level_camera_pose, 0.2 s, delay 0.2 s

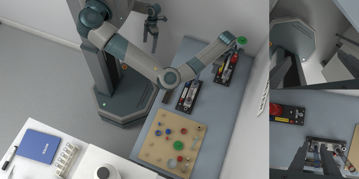R 369 1289 761, 0 100 0, -41 0 -91, 33. L 7 1472 1061, -13 92 -36, 38 -29 -88, 128. Base. Camera 2309, -5 89 45, 100 6 0
R592822440500600500459500409033 L502868515487592464538471412128 B500500500

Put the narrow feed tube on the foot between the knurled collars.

R591817412500600500459500409033 L501868515
